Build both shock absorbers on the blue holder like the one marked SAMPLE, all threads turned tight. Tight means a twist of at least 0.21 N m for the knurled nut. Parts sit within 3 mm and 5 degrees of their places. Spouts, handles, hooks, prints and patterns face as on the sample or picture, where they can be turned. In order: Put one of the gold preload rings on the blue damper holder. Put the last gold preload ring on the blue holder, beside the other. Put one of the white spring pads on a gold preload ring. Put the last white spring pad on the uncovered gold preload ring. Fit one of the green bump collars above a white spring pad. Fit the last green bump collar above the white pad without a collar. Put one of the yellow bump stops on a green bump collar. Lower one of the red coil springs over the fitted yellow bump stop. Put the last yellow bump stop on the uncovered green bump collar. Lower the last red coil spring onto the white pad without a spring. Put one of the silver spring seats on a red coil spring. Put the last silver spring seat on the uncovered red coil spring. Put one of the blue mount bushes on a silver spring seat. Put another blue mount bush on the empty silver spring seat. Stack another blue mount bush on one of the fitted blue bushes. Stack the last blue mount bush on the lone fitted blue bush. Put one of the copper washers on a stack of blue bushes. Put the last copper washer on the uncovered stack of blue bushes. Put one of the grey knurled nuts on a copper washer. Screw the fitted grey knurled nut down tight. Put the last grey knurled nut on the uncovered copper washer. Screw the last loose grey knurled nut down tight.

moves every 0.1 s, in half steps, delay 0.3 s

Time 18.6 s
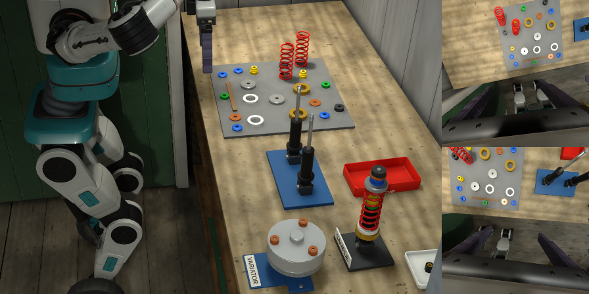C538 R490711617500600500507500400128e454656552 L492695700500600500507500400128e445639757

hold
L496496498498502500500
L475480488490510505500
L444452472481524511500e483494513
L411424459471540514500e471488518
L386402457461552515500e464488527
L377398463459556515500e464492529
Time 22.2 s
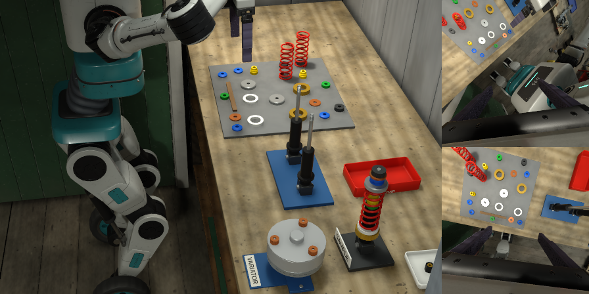C538 R514713633502600501520501402128e484656564 L470664697478591464463458417128e441637771

R554534577506480480500e527504547
R548530571506480480500e525510541
R542526563506482482500e521512535
R535522551506488486500
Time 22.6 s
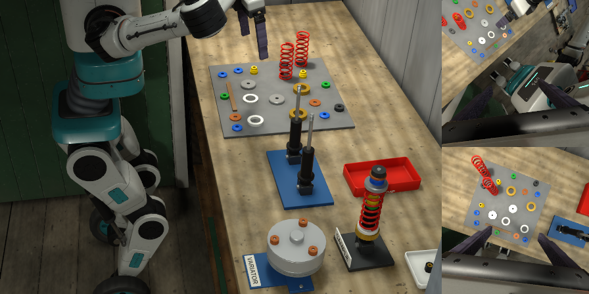C538 R525720650516598508534502406128e491657573 L470664697478591464463458417128e441637771

R527516539506490488500
R517510526504492492500
R510506516502496496500
R506504508
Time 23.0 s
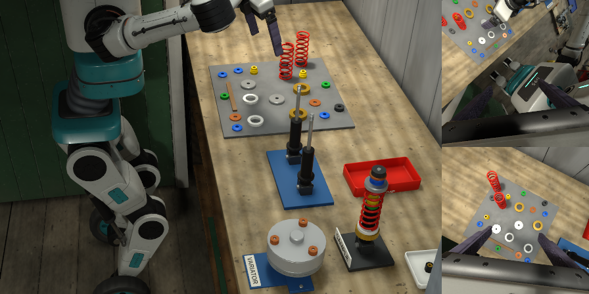C538 R535726663526595514546500411128e496659582 L470664697478591464463458417128e441637771

hold
hold
hold
hold
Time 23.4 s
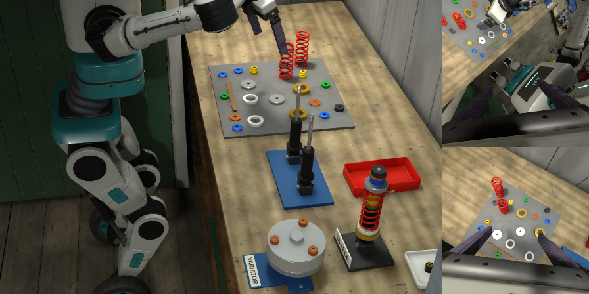C538 R537728667529594516549500413128e497660584 L470664697478591464463458417128e441637771

R506508492500502498460
R512518482502504496460
R525536469502508494460
R535552455502512492500
R543564445504516490460
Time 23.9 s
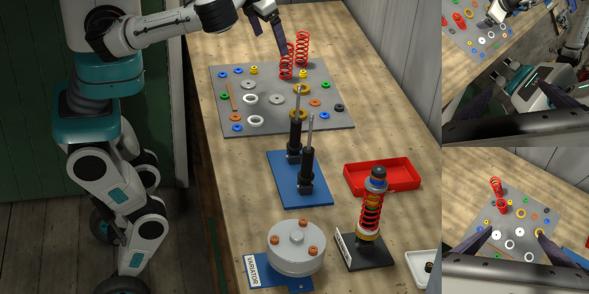C538 R538729666530594516548500412128e497661583 L470664697478591464463458417128e441637771

R549568439504516490478
R550572437504516490500e495534466
R549570439504518488500
R545566443504516488500
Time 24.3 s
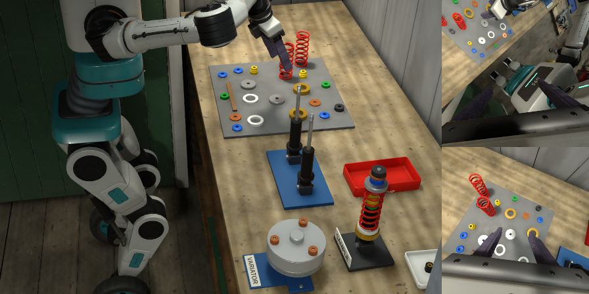C538 R545739658537592516541499409074e497666576 L470664697478591464463458417128e441637771

R539562451504514492500
R527556467502510494500
R514548480
R504534492
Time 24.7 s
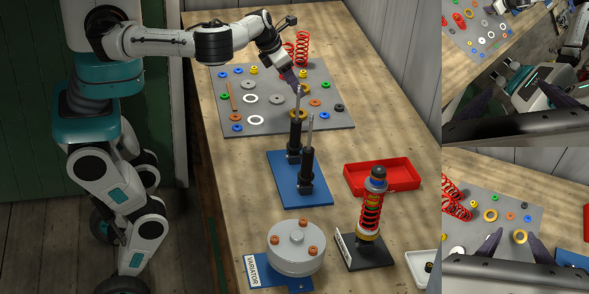C538 R556756643546588513528500404070e496674569 L470664697478591464463458417128e441637771

R502520498
R500510502
hold
R500500500
